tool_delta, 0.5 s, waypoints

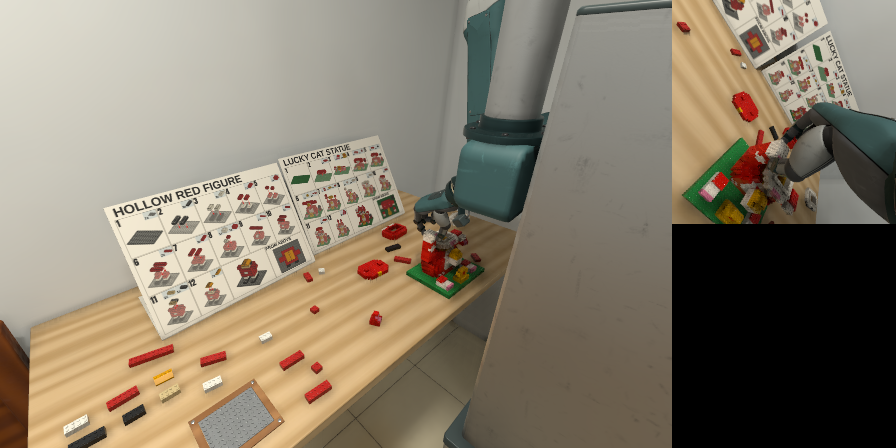R 219 391 669, 18 96 22, -70 -3 71, 12, tips 15 28 124, 15 66 125, 7 45 63. Base. Camera 533, -1 47 88, 100 3 0

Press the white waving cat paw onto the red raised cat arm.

R500499499500500500512t500489500i500509499m500499505 B500500500
